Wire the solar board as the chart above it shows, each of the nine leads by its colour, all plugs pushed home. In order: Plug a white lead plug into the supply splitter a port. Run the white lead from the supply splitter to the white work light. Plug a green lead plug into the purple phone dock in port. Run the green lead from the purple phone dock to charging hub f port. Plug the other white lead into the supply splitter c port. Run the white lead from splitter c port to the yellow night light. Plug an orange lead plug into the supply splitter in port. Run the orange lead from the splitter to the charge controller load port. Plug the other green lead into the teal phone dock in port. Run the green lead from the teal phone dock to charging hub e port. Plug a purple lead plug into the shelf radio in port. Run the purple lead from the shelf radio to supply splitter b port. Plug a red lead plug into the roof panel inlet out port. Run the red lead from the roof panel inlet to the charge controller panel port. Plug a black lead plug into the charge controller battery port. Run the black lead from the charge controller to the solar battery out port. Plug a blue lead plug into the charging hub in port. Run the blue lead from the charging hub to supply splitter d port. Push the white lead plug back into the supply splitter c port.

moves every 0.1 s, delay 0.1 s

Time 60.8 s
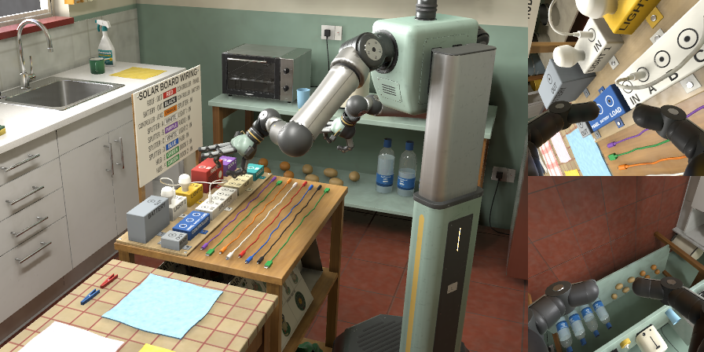C522 R564706834473582551418453532027t500476629i523603629m500521631r477603629e661671840 L465699751432572486568569524027t500523629i523399631m500478630r477401632e522646675

L519503498490514496500e505497492
L520503499490514496500e504496493
L521503498490513496500e504496493
L522503497490514496500e504495493
L521502497490514496500
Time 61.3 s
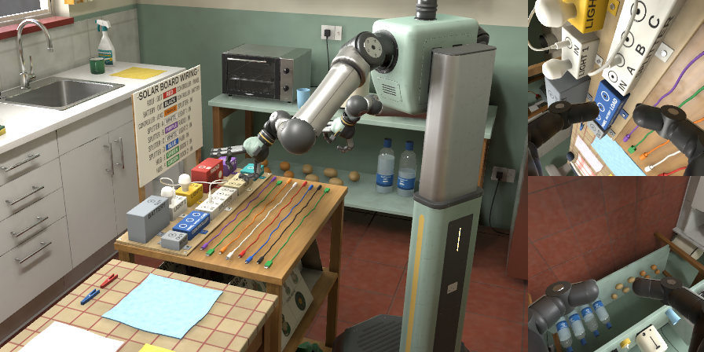C522 R564706834473582551418453532027t500476629i523603629m500521631r477603629e661671840 L475702750434574489575565492027t500523629i523399631m500478630r477401632e524642671

L522502497490514496500
L524502497490514496500
L524502497490514496500
L524502496490514496500
L525502495491514496500
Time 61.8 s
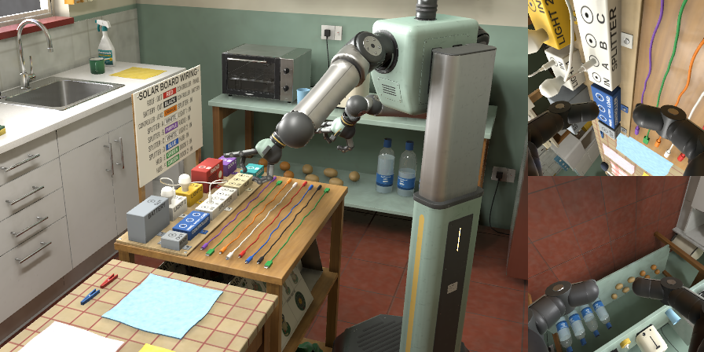C522 R564706834473582551418453532027t500476629i523603629m500521631r477603629e661671840 L487703749437577492573555459027t500523629i523399631m500478630r477401632e523637668

L522501496493511497500
L517500497495508498500
L510500499497504498500
L504500500499501499500
hold
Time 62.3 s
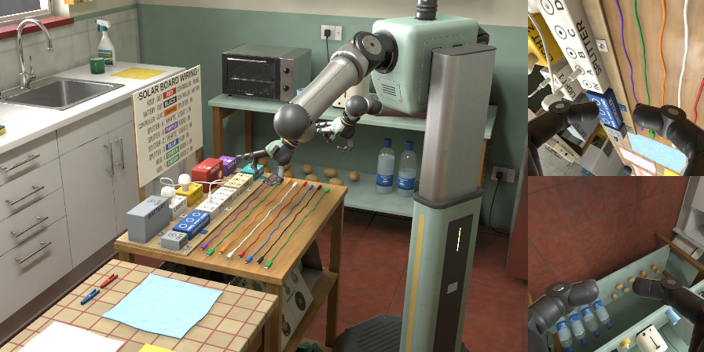C522 R564706834473582551418453532027t500476629i523603629m500521631r477603629e661671840 L496704748440580494568546443027t500523629i523399631m500478630r477401632e520631667

hold
B500501501
B497506509
B493515524
L501500497 B488525541
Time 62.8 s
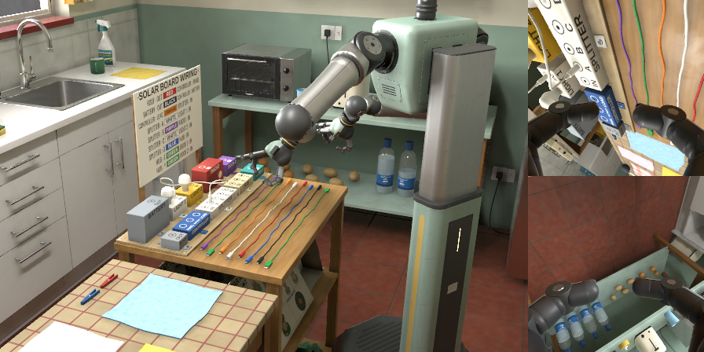C522 R562706832472582550417453531027t500476629i523603629m500521631r477603629e660671839 L495704744440579492569547444027t500523629i523399631m500478630r477401632e520632665

B484533554
B481539562
B480540566
B481539565
B483535558
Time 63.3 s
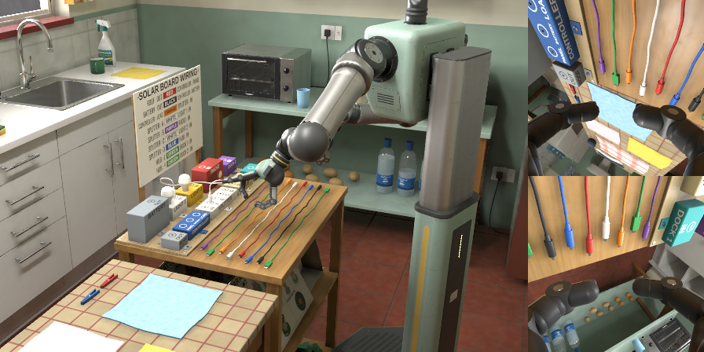C522 R535706794462582543412453511027t500476629i523603629m500521631r477603629e632671825 L489705694443580480579547461027t500523629i523399631m500478630r477401632e530631626

B487527545
B491518531
B496508514
hold
hold
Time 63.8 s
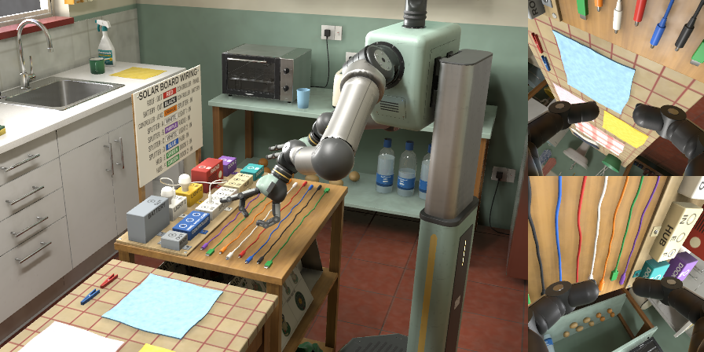C522 R525706772457581539412453501027t500476629i523603629m500521631r477603629e614671812 L491704667446580473583547471027t500523629i523399631m500478630r477401632e542631600

hold
hold
hold
hold
hold
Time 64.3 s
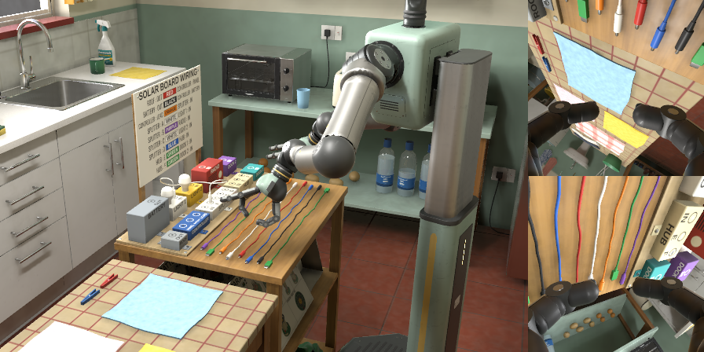C522 R525706772457582538412453501027t500476629i523603629m500521631r477603629e614671812 L491704668446580473583547470027t500523629i523399631m500478630r477401632e542631600

hold
hold
R510508509498503497500 L507507499499500497500
R519516519497506494500 L513516498497499494500
R528521527498508492500 L519522498496498492500
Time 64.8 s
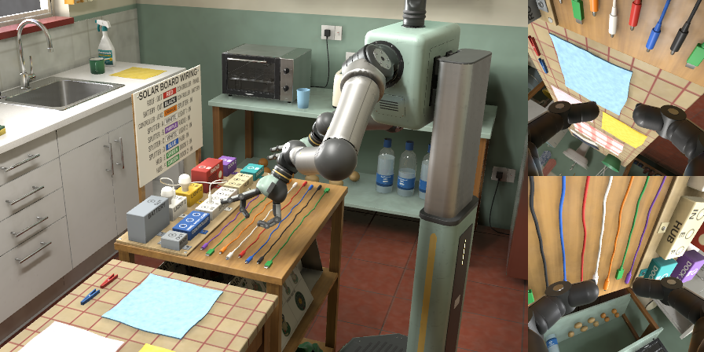C522 R528709775461584538410456505027t500476629i523603629m500521631r477603629e616672812 L492707667449581472585543470027t500523629i523399631m500478630r477401632e544633601

R531521530499509491500 L520523499497498491500
R534524532500511490500 L522526499498498490500
R534523530502511491500 L521525499498499491500
R533524530503511491500 L519527498498500492500
R531525528503511491500 L517527497498501494500
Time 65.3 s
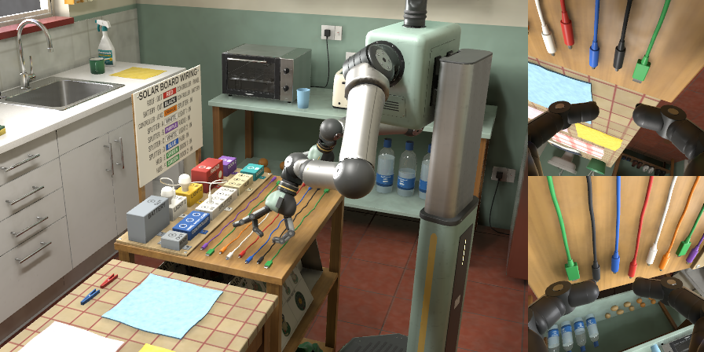C522 R545721791483589543407471522027t500476629i523603629m500521631r477603629e632675811 L503721666463587466592527471027t500523629i523399631m500478630r477401632e555646605

R526522523503509493500 L514523497498502496500
R518516515502506496500 L509515498499502498500
R510508508501503498500 L505507499500501499500
L503502500
hold
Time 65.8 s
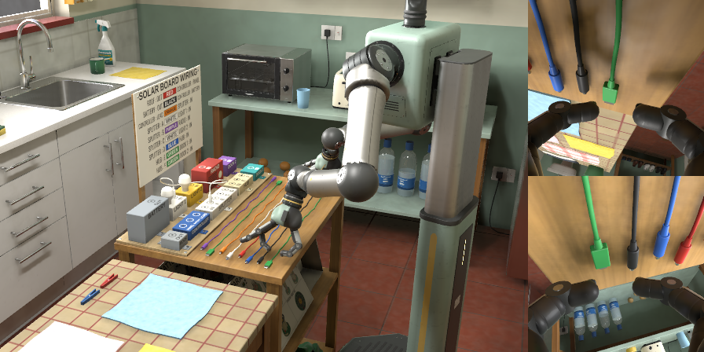C522 R555730801497588548408479532027t500476629i523603629m500521631r477603629e638675812 L508730665468588465592521468027t500523629i523399631m500478630r477401632e558649607

hold
hold
hold
R500500499
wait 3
R502506499500501500500 L491504495500502500500
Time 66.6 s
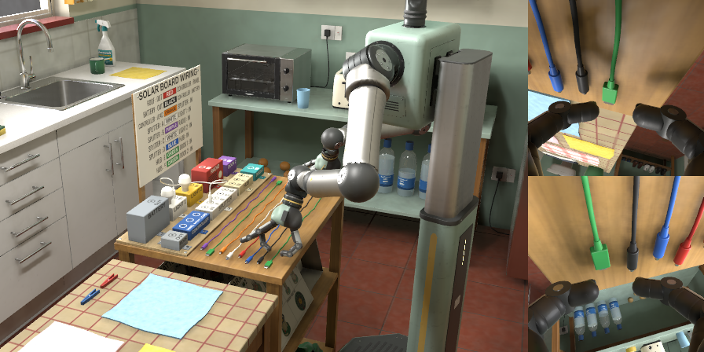C522 R555730800497588548408479532027t500476629i523603629m500521631r477603629e638675812 L508730665468588465592521468027t500523629i523399631m500478630r477401632e558649607

R504513498 L483510490500504500500
R503516498 L488513491500503500500
R502515499 L497513496
R501511500 L500511500
R500508500 L501508500
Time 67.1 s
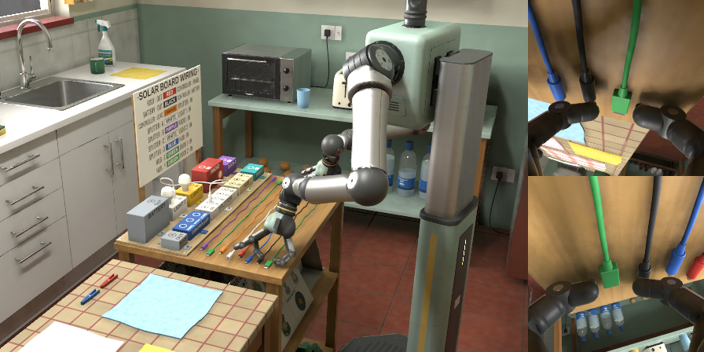C522 R556737800498588548408479533027t500476629i523603629m500521631r477603629e637674813 L503735662467588466591521464027t500523629i523399631m500478630r477401632e564653609

R501505500 L502506500
hold
R500504500t500499502 Lt500502502
Rt500498502 Lt500503503
Rt500500502m500498500 Lt500501503i500498498m500501501r500496497
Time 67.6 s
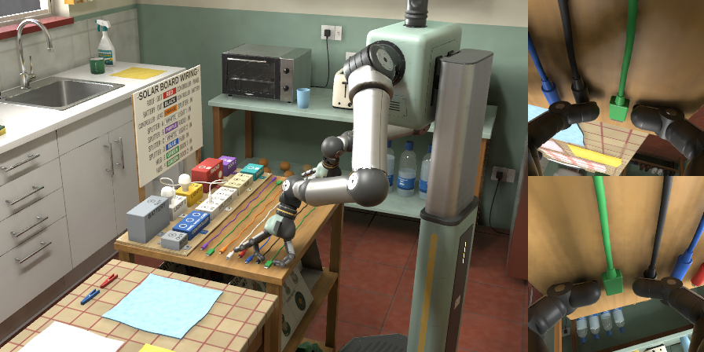C522 R556738800498588547408480533025t500478627i523603629m500521631r477603629e637675812 L503737662467588466591520464025t500521627i523399631m500479630r477401632e564654610

Rt500503502m500495500 Lt500497502m500504501
hold
Rt500503502m500495500 Lm500505500
Rt500503501m500495500 Lt500498502m500505500
Rt500503501m500495500 Lt500498502m500505500
